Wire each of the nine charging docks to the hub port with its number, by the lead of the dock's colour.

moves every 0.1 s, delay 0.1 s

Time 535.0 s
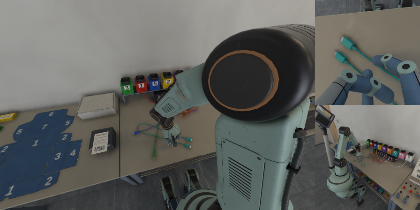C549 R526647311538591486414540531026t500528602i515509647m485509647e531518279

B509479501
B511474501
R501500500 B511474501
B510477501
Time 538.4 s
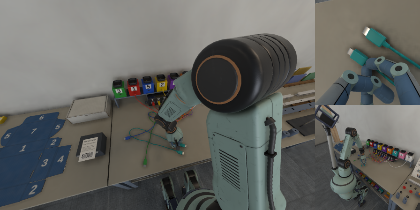C549 R531656310539591486415541532012t500528602i506502645m494502644e529522285

R518474507500502500500
R526469511500511501500
R529470515500521501500
R529474516500530500500
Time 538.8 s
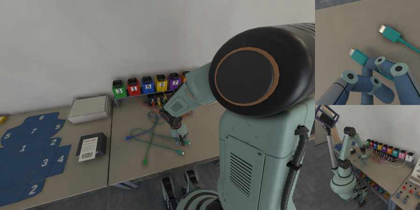C549 R538647312537591483417540538012t500528602i506503645m494503645e535518280

R527478516500535500500
R525481515500537500500
R524483513501539500500
R523484513501539500500
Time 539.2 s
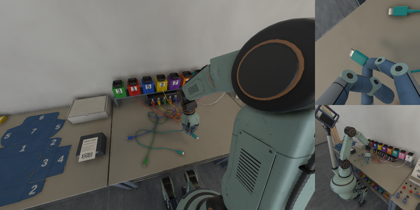C549 R549637318523592468445539573012t500528602i507503645m494503645e542517279

R521485513501539500500
R520487514501539500500
R520488515501540500500
R519490516500540500500
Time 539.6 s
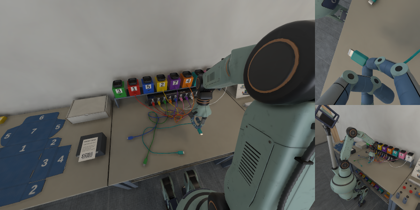C549 R558630324501593462495538592012t500528602i507503645m494503645e549517281

R517491517501540499500
R516492517501540499500
R515492517501540500500
R515494519501539499500
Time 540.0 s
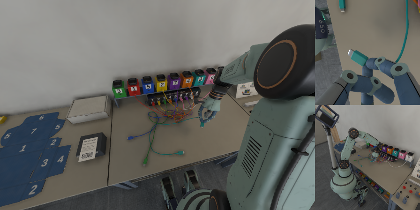C549 R565626331480593469550537579012t500528602i507503645m494503645e555519283

R515494520501539499500
R514494520501540499500
R514495519501540499500
R515495519501540499500
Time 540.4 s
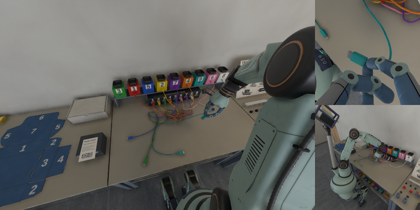C549 R572623342466593489588536531012t500528602i507503645m494503645e560519283

R515494520501540498500
R514494521501540498500
R514494522500540499500
R514495524500539499500
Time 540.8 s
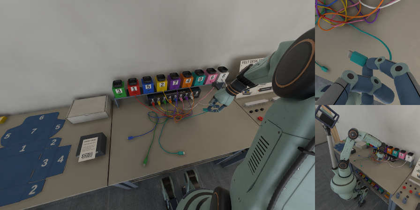C549 R577621350467594508592534482012t500528602i507503645m494503645e560518281

R513496526500539498500
R510496528500539499500
R507497531500538499500
R503500535500538499500
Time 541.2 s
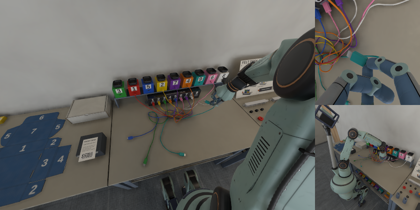C549 R583619361478595524567533433012t500528602i507503645m494503645e560518281

R500502539500535499500
R497505544500526499500
R495510548500515499500
R494522545500507499500
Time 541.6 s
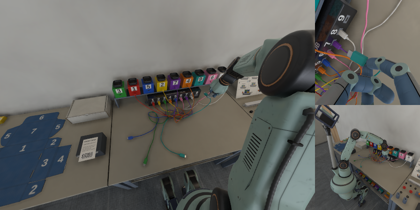C549 R584620379492595530528531409012t500528602i507503645m494503645e560522288

R495534537
R497542521
R499546508501500500500
R500540501
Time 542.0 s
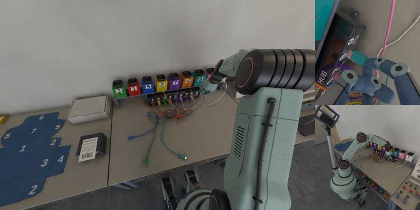C549 R583633394495595530523530407013t500528602i507503645m494503645e562533302

R500529500
R500516500
hold
hold
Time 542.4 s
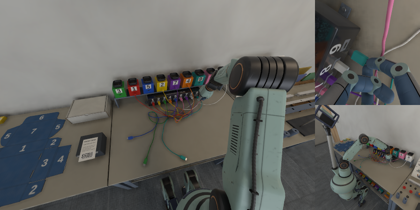C549 R583646395495595531523531408012t500528602i507503645m494503645e563539306

hold
hold
hold
hold
hold
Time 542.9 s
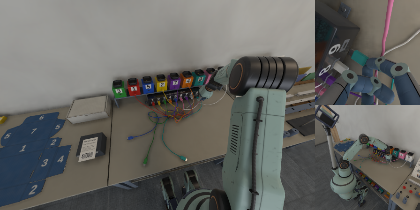C549 R583646395495595531523531408013t500528602i507503645m494503645e563539306

hold
hold
hold
R499502502505504500500
R498503504509508500500
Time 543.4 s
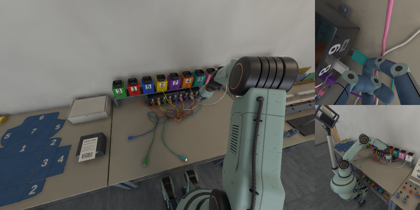C549 R583646395495595531523531408012t500528602i507503645m494503645e563539306

R499502503507506500500
hold
hold
hold
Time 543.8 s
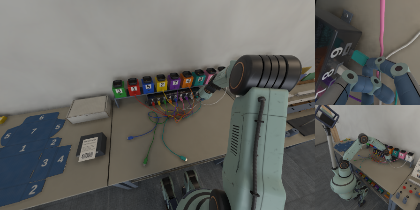C549 R582646396498592540516539409013t500528602i507503645m494503645e562537305

R499499500501500499500
R499499501502500499500
R499500503
R499501504
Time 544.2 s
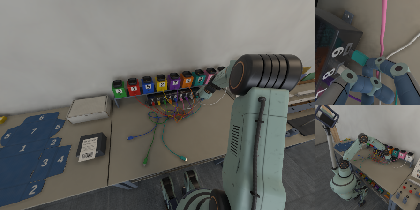C549 R582646396498591541516541410013t500528602i507503645m494503645e562537305

R499500504
R499499504
R499499504
R499500505
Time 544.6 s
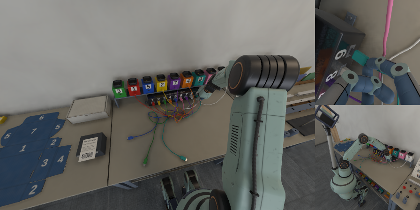C549 R582646398498591541516541410013t500528602i507503645m494504645e562538306

R498500506
R498499506
R498499507
R498500507
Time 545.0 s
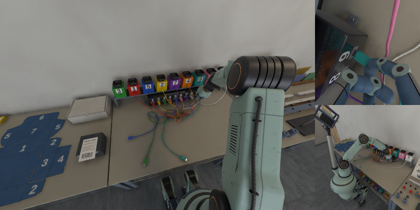C549 R581646400498591541516540410016t500528602i507507646m494508645e562539307

R498501508i493495496m507493495
R498500508i493493496
R498500509m506491495
R498500508
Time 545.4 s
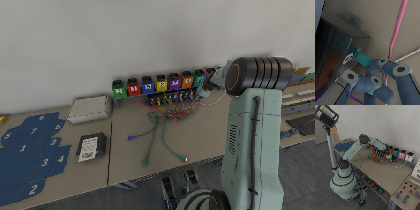C549 R581646401498591540516540410018t500528602i507509646m494510646e561540308

R498499509i494492496
R497499510
R497500510
hold
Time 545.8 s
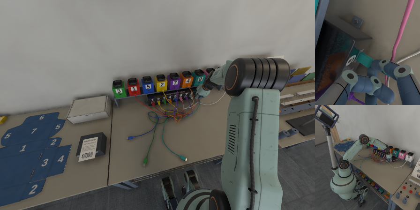C548 R581645403499592540516540410022t500528602i507513647m494513646e561540309

hold
R500502500
R501503495
R501502496
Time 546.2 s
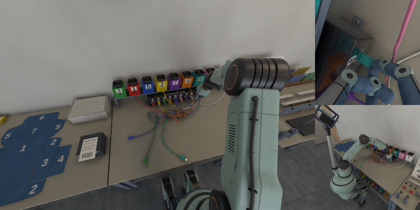C549 R581645402499592540516540410021t500528602i507511647m494512646e561540308

R500500499i494494496m506493495
Ri494497497m506495496
Rm506496496
Ri508504500m492504500
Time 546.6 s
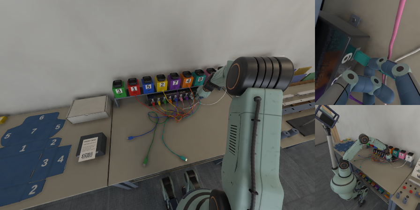C549 R581646400498591541516540410015t500528602i508506646m494506645e561539307

Ri511506499m489506499
Ri511506499m489506499
Ri506503500m492503500
Ri500499501m498499502
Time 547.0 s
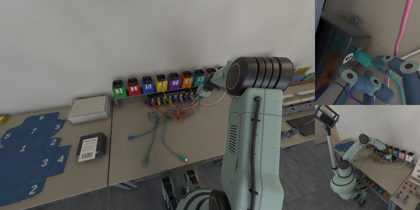C549 R581646401498591541516541410029t500528602i517511645m485512644e561539307

Ri498498502m501497503
hold
Rm502498501
Ri499499500
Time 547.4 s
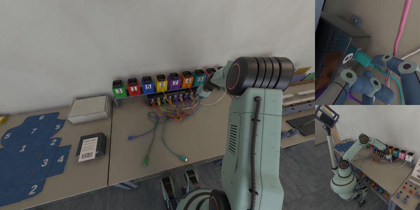C549 R581646401498591541516541410028t500528602i516510647m484509647e561539307

hold
hold
R502483489
R505469477500498500500
R509472463500486500500
